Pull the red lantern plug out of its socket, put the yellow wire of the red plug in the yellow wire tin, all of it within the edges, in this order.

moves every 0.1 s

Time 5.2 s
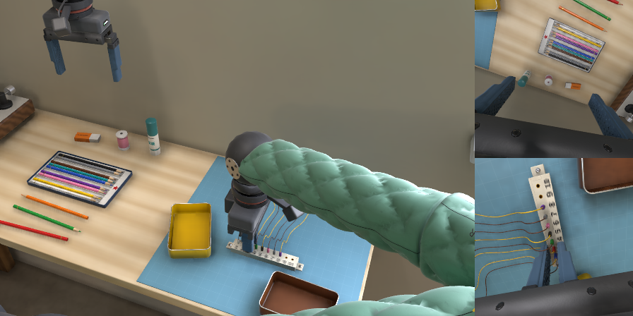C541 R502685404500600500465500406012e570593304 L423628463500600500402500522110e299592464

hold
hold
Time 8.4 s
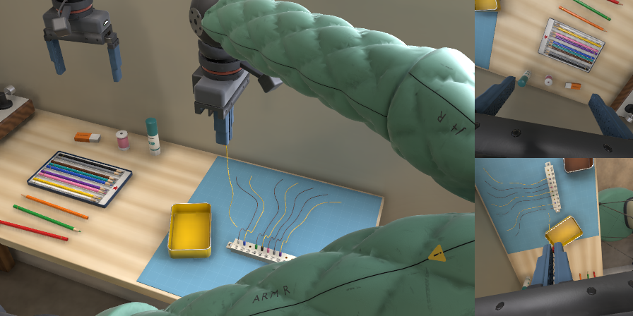C541 R489627412500600500465500406004e553562303 L423628463500600500402500522110e299592464

R466492497
R469493497
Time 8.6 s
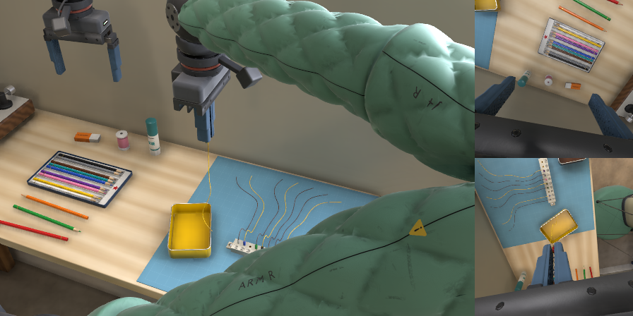C541 R482625412500600500465500406004e550556306 L423628463500600500402500522110e299592464

R474494497
R479495498
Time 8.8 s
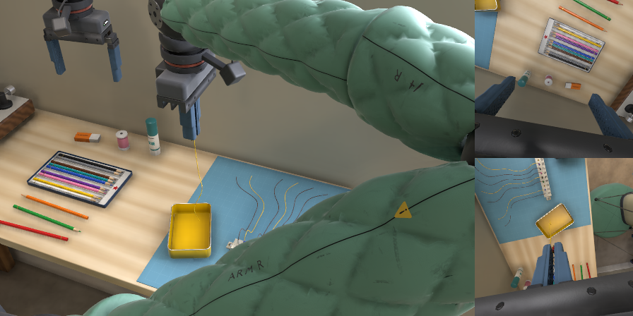C541 R477624411500600500465500406004e547553307 L423628463500600500402500522110e299592464

R484497498
R488498498
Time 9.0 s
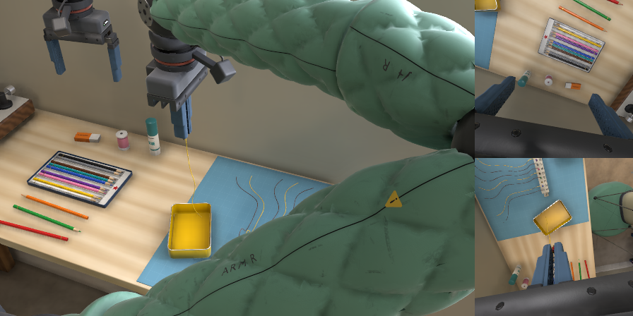C541 R474623411500600500465500406004e545551308 L423628463500600500402500522110e299592464

hold
R498500499
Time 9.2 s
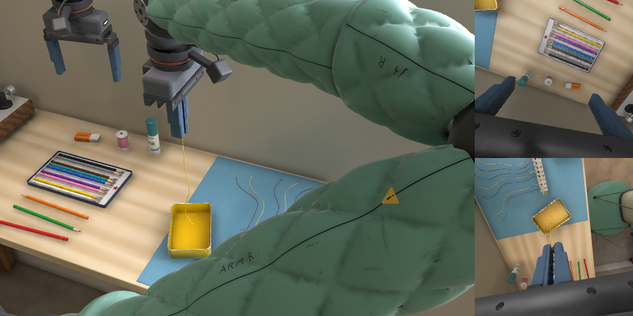C541 R473623411500600500465500406004e544550309 L423628463500600500402500522110e299592464

hold
hold
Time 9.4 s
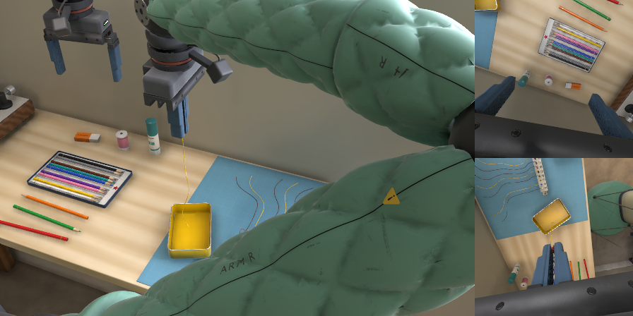C541 R473623411500600500465500406004e544550309 L423628463500600500402500522110e299592464

hold
hold
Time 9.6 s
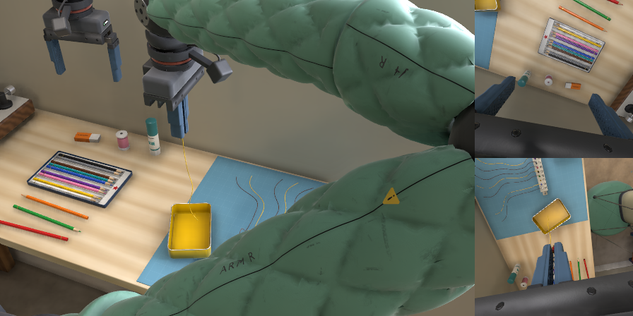C541 R473623411500600500465500406004e544550309 L423628463500600500402500522110e299592464

hold
hold
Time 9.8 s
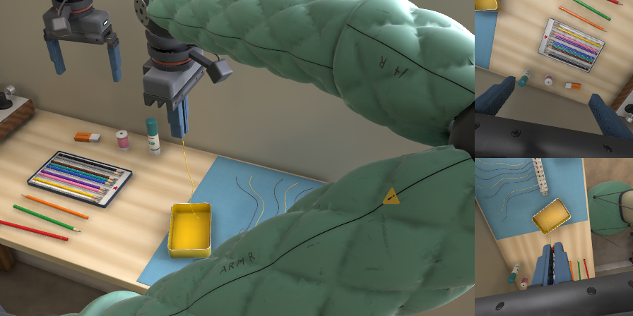C541 R473623411500600500465500406004e544550309 L423628463500600500402500522110e299592464

hold
hold
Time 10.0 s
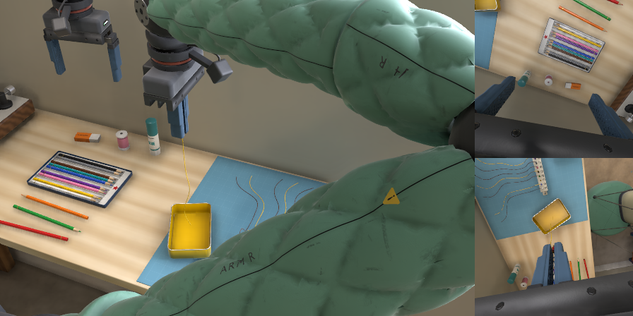C541 R473623411500600500465500406004e544550309 L423628463500600500402500522110e299592464

hold
hold
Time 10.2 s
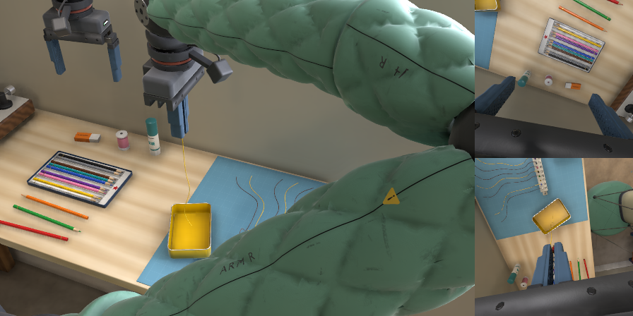C541 R473623411500600500465500406004e544550309 L423628463500600500402500522110e299592464

hold
hold
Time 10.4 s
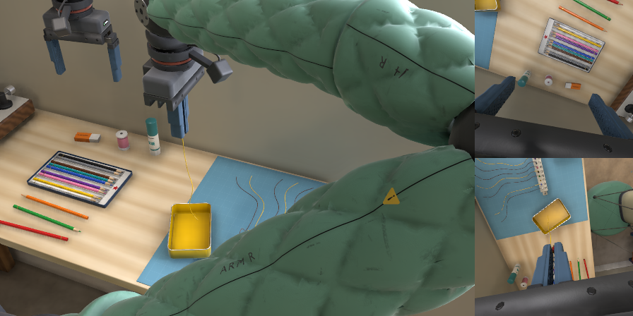C541 R473623411500600500465500406004e544550309 L423628463500600500402500522110e299592464

hold
hold
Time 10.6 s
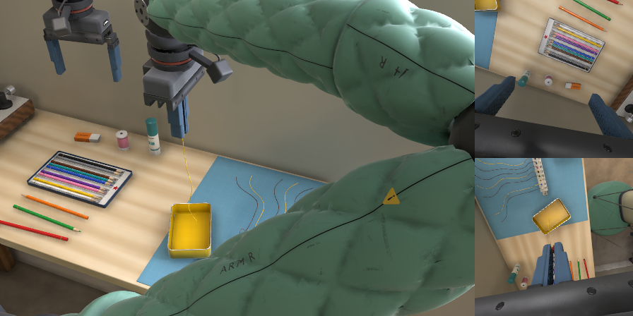C541 R473623411500600500465500406004e544550309 L423628463500600500402500522110e299592464

hold
hold
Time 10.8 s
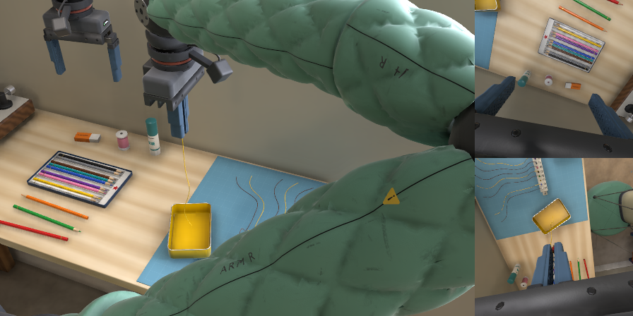C541 R473623411500600500465500406004e544550309 L423628463500600500402500522110e299592464

hold
hold
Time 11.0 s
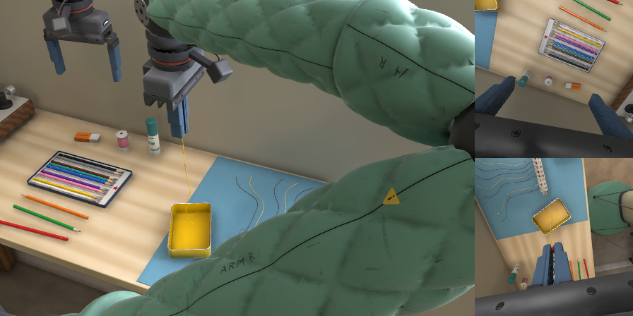C541 R473623411500600500465500406004e544550309 L423628463500600500402500522110e299592464

hold
hold
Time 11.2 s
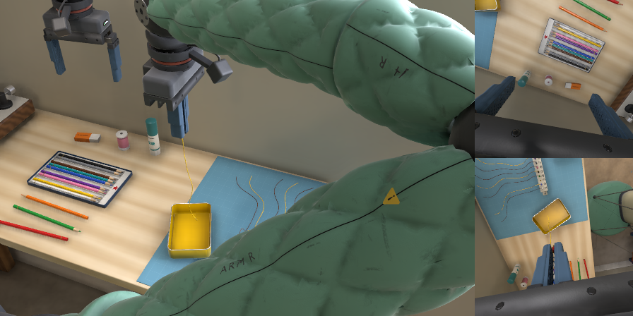C541 R473623411500600500465500406004e544550309 L423628463500600500402500522110e299592464

hold
hold
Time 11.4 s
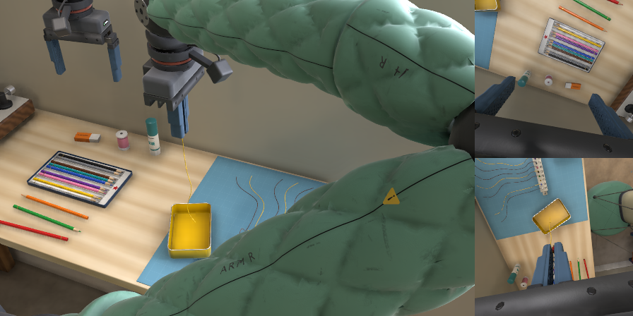C541 R473623411500600500465500406004e544550309 L423628463500600500402500522110e299592464

hold
hold
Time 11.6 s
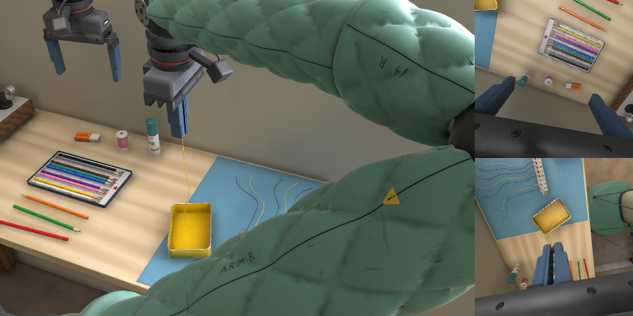C541 R473623411500600500465500406004e544550309 L423628463500600500402500522110e299592464

hold
hold
